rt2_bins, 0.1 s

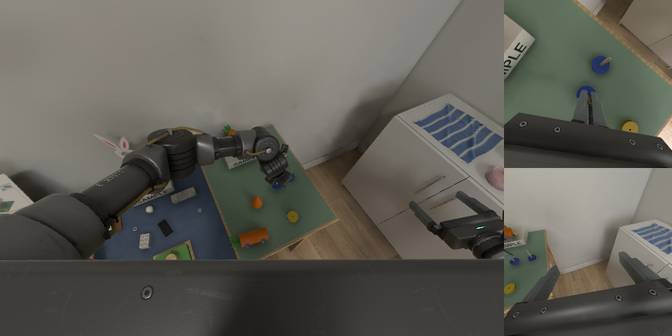R 321 -499 266, 91 4 -42, 15 -96 22, 110. L 498 -105 67, 24 -20 -95, -64 -77 0, 5. Base. Head 0 58. Camera 119 0 770, 52 0 -85, 0 -100 0

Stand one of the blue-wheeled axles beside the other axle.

0 128 128 128 128 128 128 0 128 125 125 129 127 126 255 128 128 128 128 128
